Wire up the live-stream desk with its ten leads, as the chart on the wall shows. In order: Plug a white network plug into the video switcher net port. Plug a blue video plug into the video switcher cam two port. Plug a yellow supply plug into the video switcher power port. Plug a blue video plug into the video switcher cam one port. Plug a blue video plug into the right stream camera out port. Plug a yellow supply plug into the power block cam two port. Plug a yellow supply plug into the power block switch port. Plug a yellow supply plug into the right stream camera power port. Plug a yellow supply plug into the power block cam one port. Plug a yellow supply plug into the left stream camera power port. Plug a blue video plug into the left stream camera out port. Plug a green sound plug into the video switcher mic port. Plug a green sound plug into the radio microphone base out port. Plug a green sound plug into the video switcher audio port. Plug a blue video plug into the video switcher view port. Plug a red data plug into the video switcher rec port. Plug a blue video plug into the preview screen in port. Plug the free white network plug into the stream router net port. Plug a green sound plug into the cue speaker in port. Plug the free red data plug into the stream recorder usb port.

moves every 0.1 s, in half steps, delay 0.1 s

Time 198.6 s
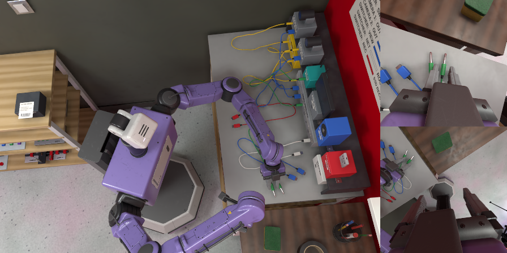C569 R526806287500600500470500405094e453767249 L564877325511587451403500478026e519836425

L500514500
hold
hold
hold
L500500500500500500497
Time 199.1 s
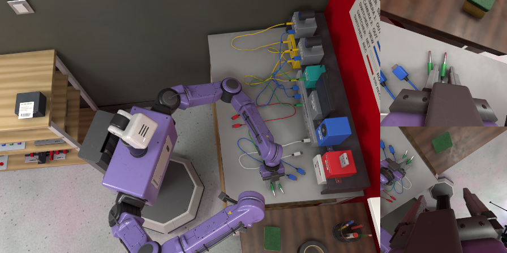C569 R526806287500600500470500405094e453767249 L564879325511587451403500478026e519837425

hold
L500500500500500500497
hold
L500500500500500500497
hold
